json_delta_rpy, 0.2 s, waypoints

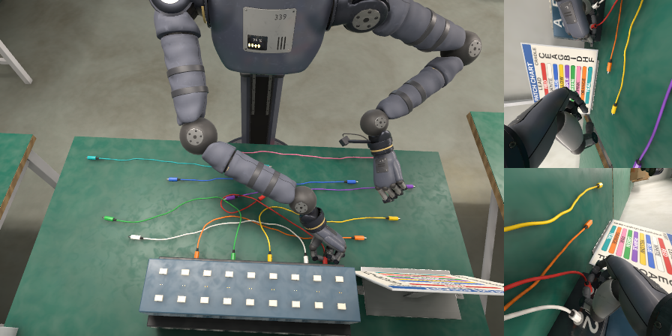R 582 182 835, 67 -11 -74, 3 99 -12, 2, tips 20 35 106, 19 59 107, 7 45 62, -10 43 56, -22 42 51. L 386 389 908, 20 66 -72, -96 28 0, 9, tips 18 -30 106, 17 -65 108, 7 -43 74, -10 -41 66, -21 -39 60. Base. Camera 791 -36 1760, -49 1 -87, -2 100 2

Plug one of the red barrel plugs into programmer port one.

{"right": {"position": {"x": 0.3, "y": -1.1, "z": -0.6}, "rotation": {"roll": -0.3, "pitch": 0.4, "yaw": -0.2}, "grip": 0.07, "thumb": {"thumb_x": 0.0, "thumb_y": -4.0, "thumb_z": 1.0}, "index": {"index_x": 0.0, "index_y": 3.0, "index_z": 0.0}, "middle": {"middle_x": 0.0, "middle_y": 0.0, "middle_z": 0.1}, "ring": {"ring_x": -0.2, "ring_y": 0.7, "ring_z": -0.9}, "little": {"little_x": 0.7, "little_y": -0.3, "little_z": -0.6}}, "left": {"position": {"x": 0.4, "y": -0.8, "z": 0.3}, "thumb": {"thumb_x": 0.5, "thumb_y": -0.4, "thumb_z": 0.3}, "index": {"index_x": -0.3, "index_y": 1.0, "index_z": -0.1}, "middle": {"middle_x": 0.0, "middle_y": -0.3, "middle_z": -0.9}, "ring": {"ring_x": 0.0, "ring_y": -0.1, "ring_z": -0.9}, "little": {"little_x": 0.3, "little_y": -0.1, "little_z": 0.1}}, "base": {"forward": -0.1, "left": 0.0, "turn_left": 0.0}}
